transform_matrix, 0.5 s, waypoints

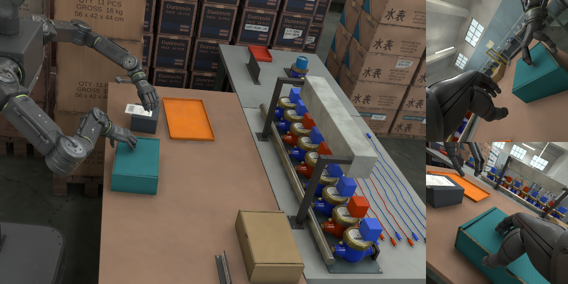R 449 6 928, 8 30 -95, 97 20 14, 58, tips 13 5 105, 18 74 105, 4 75 105, -11 75 102, -23 76 91. L 528 182 995, 32 -34 -88, -38 81 -45, 30, tips 12 -17 104, 18 -60 105, 3 -61 105, -10 -61 102, -23 -62 92. Base. Camera 526 -1578 2053, 14 82 -55, 98 -5 18
right matrix: -0.230 0.970 0.080 0.449 0.933 0.196 0.301 0.006 0.276 0.144 -0.950 0.928; gripper: 0.058; thumb: 0.013 0.005 0.105; index: 0.018 0.074 0.105; middle: 0.004 0.075 0.105; ring: -0.011 0.075 0.102; little: -0.023 0.076 0.091
left matrix: -0.866 -0.382 0.323 0.528 -0.483 0.807 -0.340 0.182 -0.131 -0.450 -0.884 0.995; gripper: 0.030; thumb: 0.012 -0.017 0.104; index: 0.018 -0.060 0.105; middle: 0.003 -0.061 0.105; ring: -0.010 -0.061 0.102; little: -0.023 -0.062 0.092
base: 0.000 0.000 0.000

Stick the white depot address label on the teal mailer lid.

right matrix: -0.227 0.971 0.073 0.449 0.933 0.196 0.302 0.006 0.279 0.136 -0.950 0.925; thumb: 0.012 0.005 0.105; middle: 0.004 0.074 0.105; little: -0.023 0.077 0.091
left matrix: -0.655 -0.515 0.553 0.466 -0.745 0.561 -0.361 0.211 -0.124 -0.648 -0.751 1.002; gripper: 0.031
